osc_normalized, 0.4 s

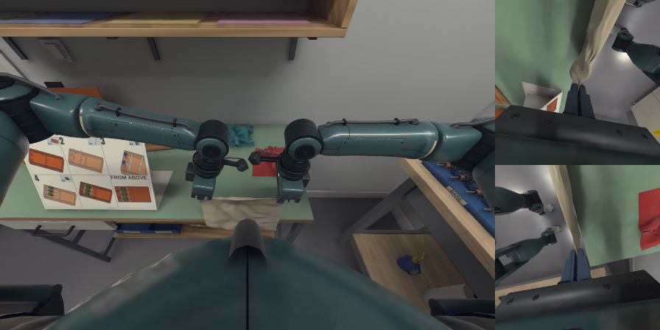R 350 -92 169, 0 5 -100, 100 -5 0, 2. L 360 131 170, 0 31 -95, -100 -2 -1, 3. Base. Head 0 48. Camera 108 0 575, 67 0 -74, 0 -100 0

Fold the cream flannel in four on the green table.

[0.208, 0.002, -0.082, 0.000, 0.000, 0.000, 0.99, 0.209, 0.000, -0.087, 0.000, 0.000, 0.000, 0.95, 0.000, 0.000, 0.000, 0.000, 0.000]
